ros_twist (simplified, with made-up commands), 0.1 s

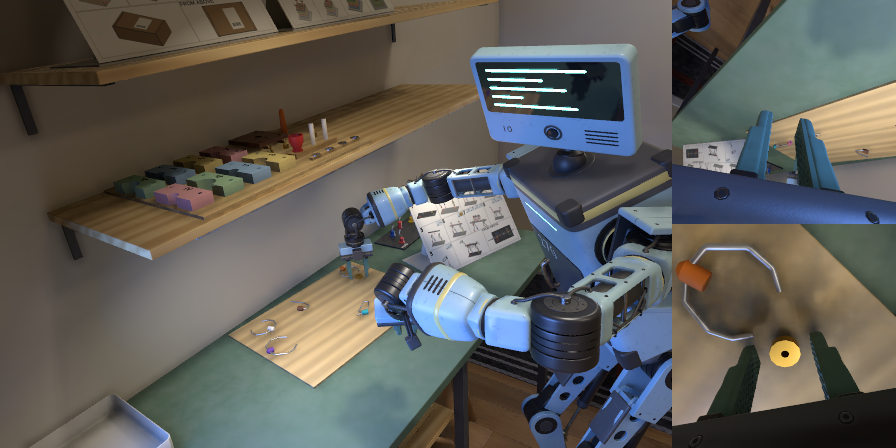R 569 -506 25, 1 0 -100, -100 -7 -1, 46. L 504 126 229, -12 -52 -84, 98 -18 -3, 22. Base. Camera 637 1071 916, -1 -92 -40, -99 6 -12

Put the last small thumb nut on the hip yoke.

right_twist: {linear: {x: 0.000, y: 0.000, z: 0.000}, angular: {x: 0.00, y: 0.00, z: 0.00}}
right_gripper: {position: 0.006}
left_twist: {linear: {x: 0.000, y: 0.000, z: 0.000}, angular: {x: 0.00, y: 0.00, z: 0.00}}
left_gripper: {position: 0.022}
cmd_vel: {linear: {x: 0.000, y: 0.000}, angular: {z: 0.00}}
